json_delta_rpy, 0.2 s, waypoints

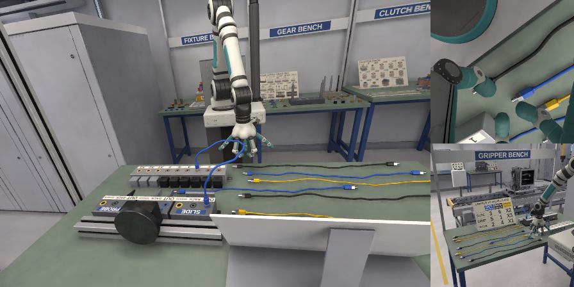R 391 99 71, 0 1 -100, 100 -6 0, 33, tips 0 -25 132, 113 -37 129, 14 20 132, -14 20 132, -113 -37 129. Base. Camera 1152 87 473, -90 -14 -41, -10 99 -11

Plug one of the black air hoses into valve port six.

{"arm": {"position": {"x": -0.5, "y": -37.7, "z": -2.6}, "rotation": {"roll": -0.7, "pitch": 0.1, "yaw": 0.0}, "thumb": {"thumb_x": 0.0, "thumb_y": 0.1, "thumb_z": 0.0}, "index": {"index_x": -0.6, "index_y": 0.6, "index_z": 0.8}, "middle": {"middle_x": 0.1, "middle_y": 0.1, "middle_z": -0.1}, "ring": {"ring_x": 0.7, "ring_y": -0.7, "ring_z": 0.1}, "little": {"little_x": -0.2, "little_y": -0.2, "little_z": -0.2}}, "base": {"forward": 0.0, "left": 0.1, "turn_left": 0.0}}
